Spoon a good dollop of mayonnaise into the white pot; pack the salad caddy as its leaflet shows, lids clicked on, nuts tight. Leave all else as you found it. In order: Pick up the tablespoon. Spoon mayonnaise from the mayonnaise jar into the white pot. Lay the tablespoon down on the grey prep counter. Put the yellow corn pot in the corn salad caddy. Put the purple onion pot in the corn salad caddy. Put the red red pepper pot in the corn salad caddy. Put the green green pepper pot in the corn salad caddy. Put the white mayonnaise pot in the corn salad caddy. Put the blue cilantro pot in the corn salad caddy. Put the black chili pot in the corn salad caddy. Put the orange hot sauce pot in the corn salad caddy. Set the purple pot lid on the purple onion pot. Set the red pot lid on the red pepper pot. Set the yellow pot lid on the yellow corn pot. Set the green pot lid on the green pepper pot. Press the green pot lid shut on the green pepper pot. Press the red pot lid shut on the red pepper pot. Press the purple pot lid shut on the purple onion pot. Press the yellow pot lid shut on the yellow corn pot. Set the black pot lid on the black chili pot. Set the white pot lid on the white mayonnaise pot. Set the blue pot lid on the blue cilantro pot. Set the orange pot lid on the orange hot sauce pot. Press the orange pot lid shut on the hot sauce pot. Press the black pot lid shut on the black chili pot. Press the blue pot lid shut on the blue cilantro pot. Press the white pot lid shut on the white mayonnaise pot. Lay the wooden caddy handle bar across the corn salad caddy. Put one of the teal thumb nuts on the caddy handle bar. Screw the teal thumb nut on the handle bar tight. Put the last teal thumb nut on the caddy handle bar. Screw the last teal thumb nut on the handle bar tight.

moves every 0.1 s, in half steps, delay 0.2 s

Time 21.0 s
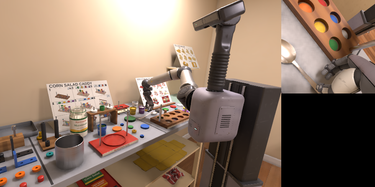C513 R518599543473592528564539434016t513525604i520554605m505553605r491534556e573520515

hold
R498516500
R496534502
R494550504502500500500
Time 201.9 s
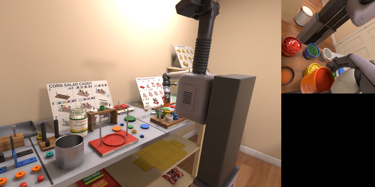C513 R560579556500600500497500400046t512506604i520565605m506565605r492536547e615520536

B500466500
B500471499
B500477500
Rt502515499i499493499 B500483500
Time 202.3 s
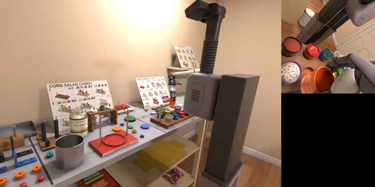C513 R572579567500600500497500400046t512506604i520565605m506565605r492536547e626520546

B500490500
hold
hold
hold
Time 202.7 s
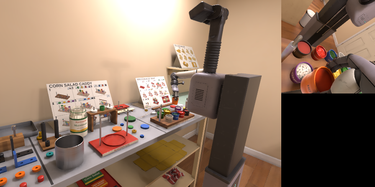C513 R577579572500600500496500400046t513506605i520565605m505565605r492536547e629520549

hold
hold
R492498474
R480498444
